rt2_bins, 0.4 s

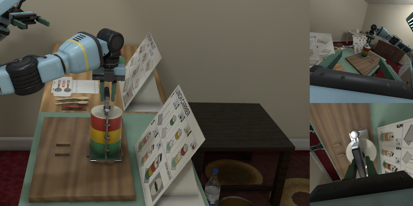R 646 -137 240, -1 0 -100, 100 1 -1, 26. L 344 383 351, 66 -75 -7, -74 -67 5, 110. Base. Camera 589 -1605 883, 14 90 -41, 99 -12 8

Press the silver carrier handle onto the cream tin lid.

0 128 128 132 128 128 128 161 128 128 128 128 128 128 0 128 128 128
